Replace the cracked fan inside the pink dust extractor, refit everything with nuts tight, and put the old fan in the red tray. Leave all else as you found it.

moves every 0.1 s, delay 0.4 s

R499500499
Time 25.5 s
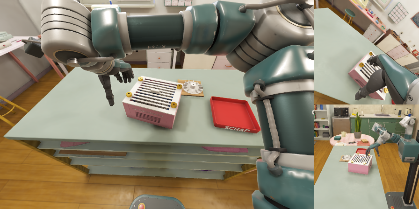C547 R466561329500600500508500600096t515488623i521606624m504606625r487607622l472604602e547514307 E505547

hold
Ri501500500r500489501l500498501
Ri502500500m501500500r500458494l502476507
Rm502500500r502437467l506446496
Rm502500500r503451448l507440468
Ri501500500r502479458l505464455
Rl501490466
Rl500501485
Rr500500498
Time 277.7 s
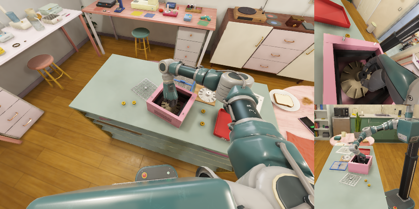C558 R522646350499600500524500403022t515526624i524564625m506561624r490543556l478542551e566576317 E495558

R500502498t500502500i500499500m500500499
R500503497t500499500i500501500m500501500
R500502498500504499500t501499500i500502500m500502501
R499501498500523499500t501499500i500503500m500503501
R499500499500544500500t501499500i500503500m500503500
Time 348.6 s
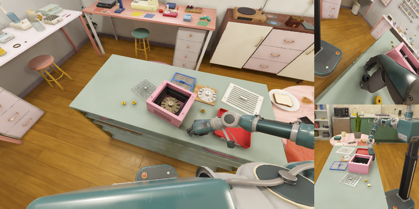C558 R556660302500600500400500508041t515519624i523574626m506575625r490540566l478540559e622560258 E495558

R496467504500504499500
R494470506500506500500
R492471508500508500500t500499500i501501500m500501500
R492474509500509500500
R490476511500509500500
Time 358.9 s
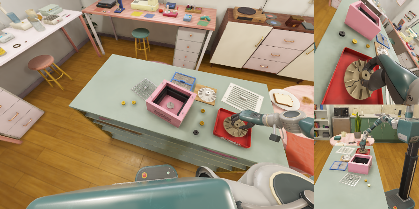C558 R613653313500600500429500571023t515526625i524563626m506565625r490543556l478541551e624549241 E495558

Rt500503500i500498500m500499500
R499500499500499500500t500499500i500501500m500501500
Rt500499500i500502500m500502500
Rt500499500i500502500m500502500
Rt500498500i500503500m500503500
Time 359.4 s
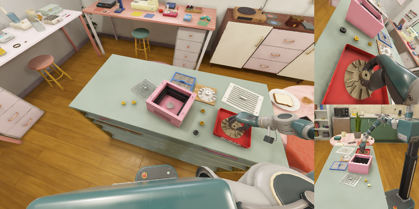C558 R613657313500600500429500571023t515526625i524563626m506565625r490543556l478541551e624550243 E495558

Rt500495499i500507499m500505500r500499501l500499501
Ri499508499r500497503l500499504
Rt501499500r500498506l500499503
R499498499i500502500l501499505
R499493499r500500503l501499504
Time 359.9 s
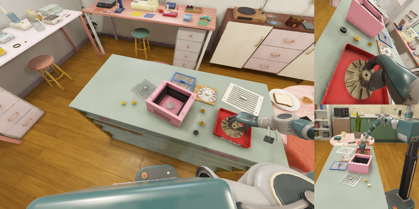C558 R613658313500600500429500570030t514523625i524566626m506569625r490543556l478541551e624550244 E495558

R498487500r500500502l501499504
R497484503r500500502l500500502
R496485507r500500502l500500502
R493486518r500500502
R488487529r500500502
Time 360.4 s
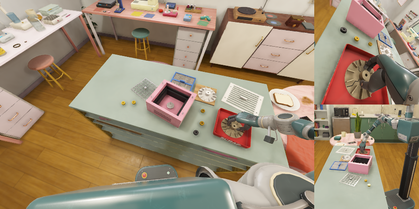C558 R613656313500600500429500570037t515521625i524573626m506572625r490540562l478539557e624549242 E495558

R484489541
R481491549t500498500i500502500m500503500
R479493555t500497500i500503500m500504500
R477493558e492512546
R477494559501501500500m500501500
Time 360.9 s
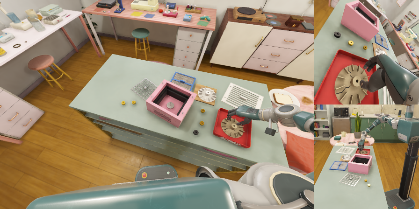C558 R609649323500600500428500570037t515521625i524573626m506572625r490540565l478539560e624550247 E495558

R478495558
R479499552
R481500546
R485503535
R489505525
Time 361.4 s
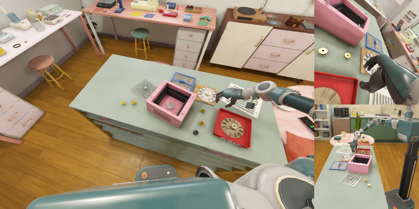C558 R599646353500600500429500570043t515518625i524576626m506576625r490540566l478539560e618558271 E495558

R493507514e488507517
R496508506e492506510
R499506501e495503507
R500504499e497503503
Re498502502
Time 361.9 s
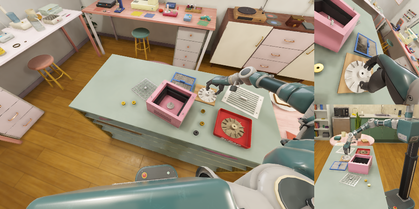C558 R591648374500600500429500570043t515518625i524576626m506576625r490540566l478539560e610563286 E495558

R498500498
hold
hold
hold
hold
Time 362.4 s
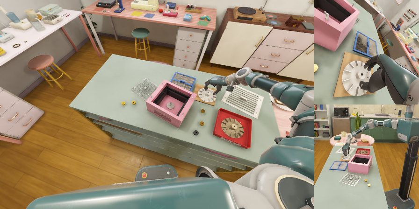C558 R591651375500600500429500571043t515518625i524576626m506576625r490540566l478539560e609564288 E495558

hold
R499498498
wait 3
R497504500500501500500t500506500i500494500m500495500
R495509501
R495512501t500506500i500494500m500495500
R497511499t500505500i500494500m500495500
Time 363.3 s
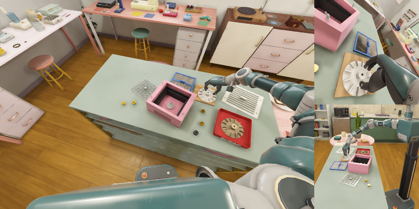C558 R591651375500600500429500570043t515518625i524576626m506576625r490540566l478539560e609563288 E495558

R499508498t500505500i500494500m500495500
R499504498t500499500i500494500m500495500
R499501499t500501500i499498500m500499500
Rt500507498i499498499m500499499r500500499l501500499
Rt501513497i499497499m500498499r500500497l501500497
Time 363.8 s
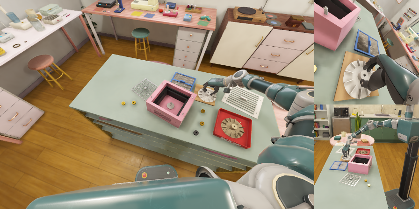C558 R590656375500600500430500571027t515526625i524567626m506568625r490540566l478539560e607567289 E495558

Rt501514496i499495498m500496498
Rt501511497m500495498r500500497l501500497
Rt501511497i499494498m500494498r500500497
Rl501500498
Rr500500497l500500498
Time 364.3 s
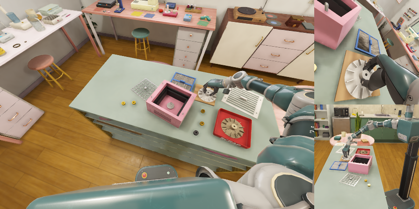C558 R590657375500600500430500571024t515528624i524565626m506567625r490540563l479539557e607567290 E495558

hold
Rr500501497l500500498
R499498499
R499493499l500501498
R499487499
R498477498r500501499
R497470498
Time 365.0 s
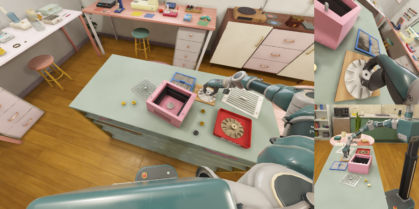C558 R590657375500600500430500571023t515528624i524565625m506567625r490540558l479539553e607567289 E495558

R496466498r499501499l500501499
R493467497
R491469496
R490471495r500502499
R487474495e504487495
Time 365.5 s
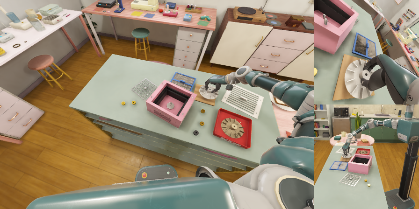C558 R589645375500600500430500571023t515528624i524565625m506567625r490541557l478541552e610561286 E495558

R486477494
R483480493
R481482492
R479483492
R477486491
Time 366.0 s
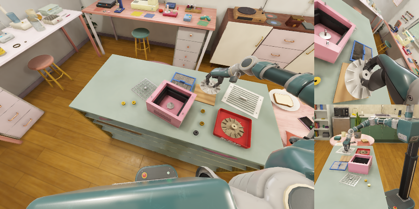C558 R584631373500600500430500571023t515528624i524565625m506567625r490543555l478541551e613554282 E495558

R474489490
R471491488
R470493488
R468496488500499500500
R460498485
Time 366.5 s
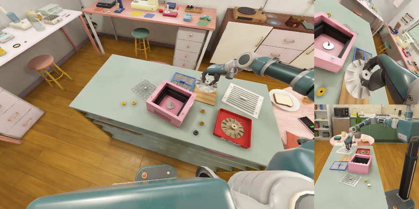C558 R573623369500600500430500571023t515528624i524565625m506567625r490543555l478541551e615551280 E495558

R452499482
R446500479e491491514
R443501478e488489520
R445502480500500501500e487494521
R451505481e487500520
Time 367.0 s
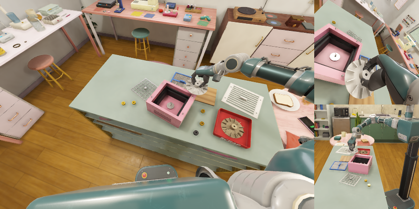C558 R553622362500600500429500571023t515528624i524565625m506567625r490543555l478541551e614549281 E495558

R461507485t500511498i500494499
R472508488
R483508493
R491508495
R496506498
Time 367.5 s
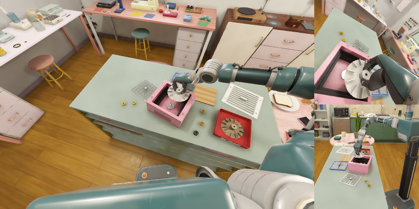C558 R527625353500600500429500571023t515528624i524565625m506567625r490543555l478541551e608547292 E495558

R499504498
hold
R499500499
hold
hold
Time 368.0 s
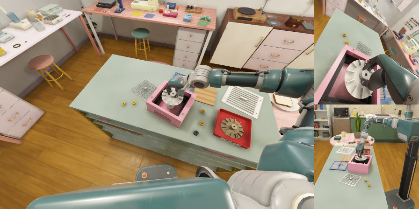C558 R523629351500600500429500571023t515527625i524564626m506567625r490543555l478541551e605550295 E495558

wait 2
R499504498
R499509497500500499500
R498518497
R498525498
R499525499e494510506
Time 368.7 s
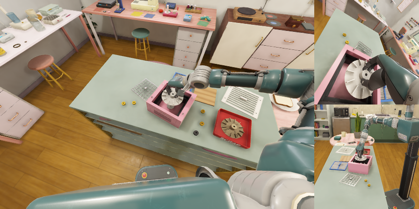C558 R523629351500600500429500571023t515527625i524564626m506567625r490543555l478541551e605550295 E495558

R499520499
R499514498
R499509498t502512497
R499505499
R499503499
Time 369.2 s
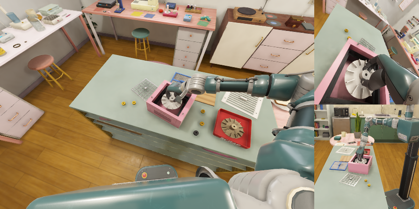C558 R523640351501600500429501571023t515527625i524564626m506567625r490543555l478541551e604554297 E495558

hold
hold
hold
R499500499499500500500
R499501499
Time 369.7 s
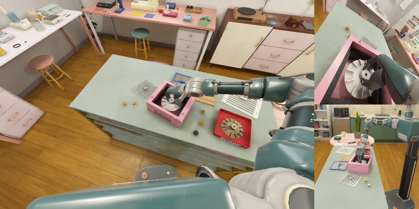C558 R523644351501600500429501571023t515528624i524565626m506567625r490543555l478541551e603557298 E495558

R499502499
R499503499
R499503499
R499502499
hold
hold
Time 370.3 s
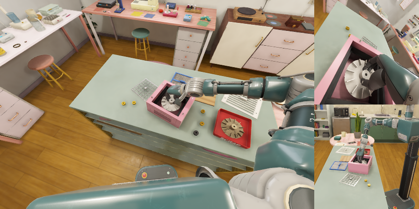C558 R523645351501600499429501571023t516528624i524565626m506567625r490543555l478541551e602557298 E495558

R499504499
R499508498
R499512498
R499514499
R499512499
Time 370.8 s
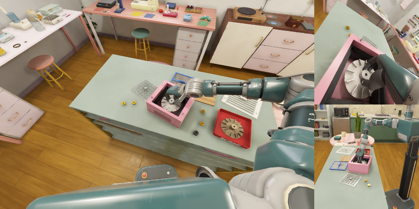C558 R523646351501600499429501571023t516528624i524565626m506567625r490543555l478541551e602558298 E495558

R499509499
R499506499
R499504499
hold
hold
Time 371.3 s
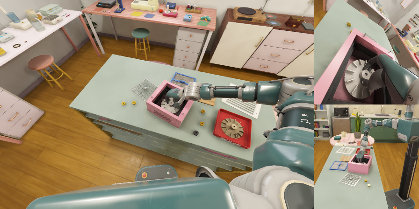C558 R523653351501600499429501571023t516528624i524565626m506567625r490543555l478541551e601562299 E495558

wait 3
R499500499
hold
hold
Rt500506498i499497499m500497499
Rt500499500i500499500m500499500
Ri500501500m500501500
Rt500499500i500502500m500502500
Rt500499500i500503500m500503500
Rt500498500i500503500m500503500
Rt500492500i500509500m500508500r500498504l500500502
Rt500493500m500506500l500499503
Rr500498507l501498506
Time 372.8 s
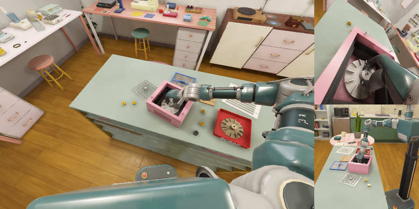C558 R523654351501600499429501571028t515525625i524567626m506569625r490543555l478541551e600563299 E495558

Ri499502500r500500504
R499499499r500500504l500500503
R499494499l500500502
R500488498r500500502
R500479498
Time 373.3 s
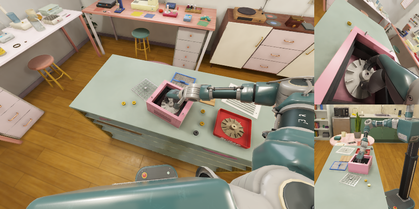C558 R523654351501600499429501571043t515518625i524576626m506576625r490541562l478539557e600563299 E495558

R500470498500499500500r500499501l501500501e506479497
R501464497500497500500r500499501
R503464494500496500500
R505469491500495500500
R506474489500494500500t500502500i500498500m500499500
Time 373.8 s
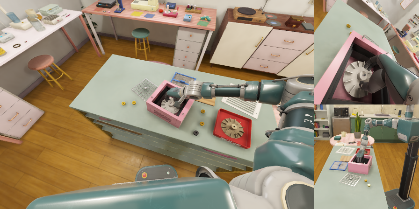C558 R523645351501600499429501570043t515518625i523576626m506576625r490541565l478539559e602557298 E495558

R508480487500493500500t500503500
R510485485500493500500t500508499i500496499m500497499r500500499l500500499
R513490482500492500500t500502500i500498500m500498500r500500501l500500501
R516495478500492499500t500503500i500497500r500501500l500499500
R521498470500492499500t500498500i501500500r500500501l500500501
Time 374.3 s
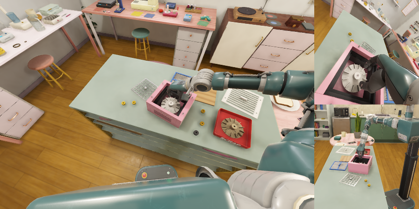C558 R526630347500600500423500564042t515519625i523575626m506575625r490540566l479539559e607549293 E495558

R526499463500493500500i500501500
R532499457500493500500
R534500454500492500500
R530500458500492499500
R524501466499492499500
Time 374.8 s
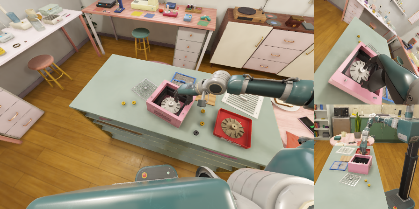C558 R537627333500600500414500551036t515522624i524572625m506573625r490540566l478539560e617548275 E495558

R517503475499492499500
R513507482500492500500
R510512486500492500500
R509517487500493499500
R507522489500493499500
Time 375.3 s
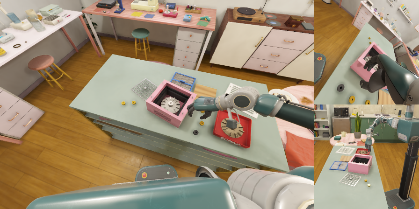C558 R550627315500600500408500540037t515521624i523573625m506573625r490540566l478539560e623552252 E495558

R506526491500492500500
R504532493500492500500
R503536494500492500500
R501534496500493500500
R500529498500494500500
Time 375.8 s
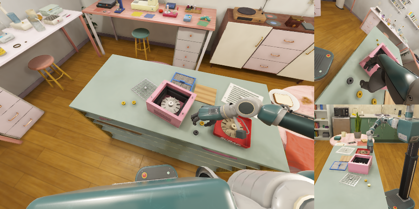C558 R556637308500600500403500525037t515521624i523573625m506573625r490540566l478539560e624553247 E495558

R499521498500494499500
R499513499500495499500e497504510
R499507499500497500500e498505504
R499504499e499504501
R499502499501499500500
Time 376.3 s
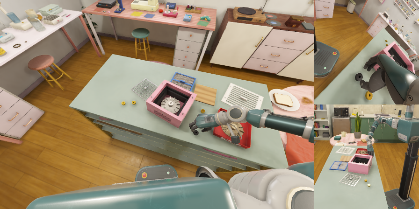C558 R557653306500600500401500513037t515521624i523573625m506573625r490540566l478539560e623554257 E495558

hold
hold
R498504498
R498509498t500502500i500497500m500498500
R499510498t500504500i500495500m500496500
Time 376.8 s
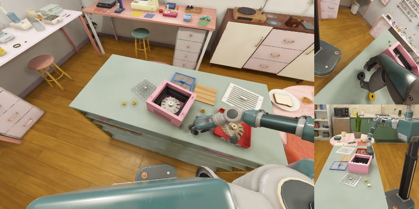C558 R557656306500600500400500509037t515521624i523573625m506573625r490540566l478539560e622555260 E495558

R499509499t500504500i500495500m500496500
R499506499t500504500i500495500m500496500
R499504499t500503500i500495500m500496500
Rt500503500i500495500m500496500
Rt500499500i500500499m500496500
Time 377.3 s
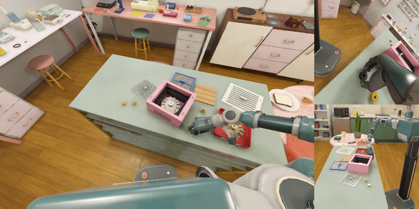C558 R557660306500600500400500509030t515524624i523568625m506570625r490540566l478539560e621557263 E495558

Ri500501500m500495500
Rt500501500i500499500m500501500
Rt500506499i500496500m500500499r500500499l500500499
Rr500500497l501500497
R499498499m500498499
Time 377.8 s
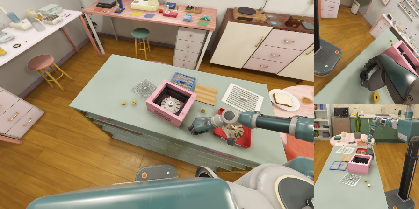C558 R557661306500600500400500509025t515525624i524565625m506565625r490540566l478539560e621557263 E495558

R499493499m500498500r500500497l501500497
R498486499
R498476499500499500500r500501498l500501498
R497468500500497500500
R496464502500496500500
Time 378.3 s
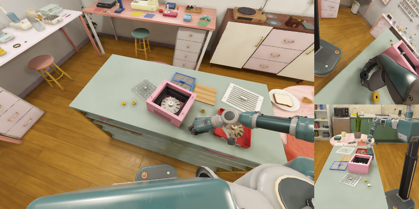C558 R557661306500600500400500509023t515526624i524565626m506565625r490540564l479539557e621557263 E495558

R495464504500495500500
R494466506500493500500
R492468508499492500500
R491472510499492499500t501505499r500501499
R490475511500492499500i499496499l500500499
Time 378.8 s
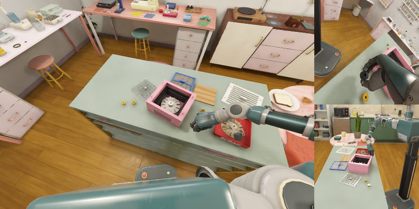C558 R556644307500600501400500503023t515526624i524564626m506565625r490541561l479540555e623553255 E495558

R488479512500492500500
R488482513500492500500m500498499r499500499
R487485515500492500500
R485487517500493500500t501506499r500500499e493496527
R483490518500493500500
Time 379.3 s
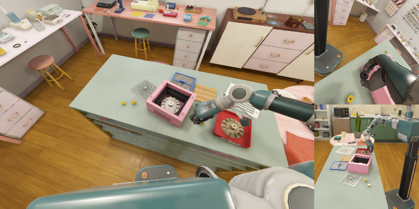C558 R552631312500600500401500490023t515526624i524564626m506565625r490542560l479540555e622553258 E495558

R483492519500492500500
R482495520500492500500
R480498523500492500500
R475500530501492500500
R470502537501492500500e471501545
